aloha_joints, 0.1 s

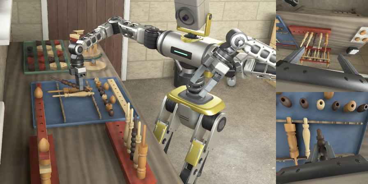R joints 91 99 -108 102 95 -74 17, 301 -490 95, 0 14 -99, 26 96 14, 23. L joints -16 100 52 122 116 -81 4, 367 274 395, 41 -34 -85, 64 77 0, 110. Torso joints 395. Base. Camera 1392 913 918, -67 -61 -43, -69 72 6
[-0.285, 1.749, 0.899, 2.125, 2.033, -1.414, 0.062, 1.00, 1.592, 1.724, -1.877, 1.786, 1.652, -1.284, 0.292, 0.21, 0.395, 0.000, 0.000, 0.000]

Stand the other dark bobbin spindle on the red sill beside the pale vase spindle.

[-0.285, 1.749, 0.899, 2.125, 2.032, -1.414, 0.061, 1.00, 1.573, 1.690, -1.863, 1.958, 1.571, -1.134, 0.434, 0.00, 0.395, 0.000, 0.000, 0.000]
